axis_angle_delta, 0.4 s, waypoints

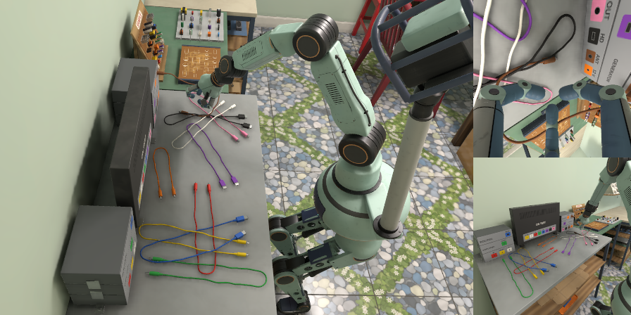R 493 -342 84, 48 -31 -82, 56 -61 56, 22, tips 0 -19 133, 16 9 132, -17 10 132. Base. Camera 481 931 1123, -9 -68 -73, -100 4 9

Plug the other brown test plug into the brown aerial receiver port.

position: -0.3 0.5 -2.5; rotation: 0.67 -0.24 -0.70 25.6; gripper: 2.2; thumb: 0.0 0.0 0.0; index: 0.0 0.0 0.0; middle: 0.0 0.0 0.0
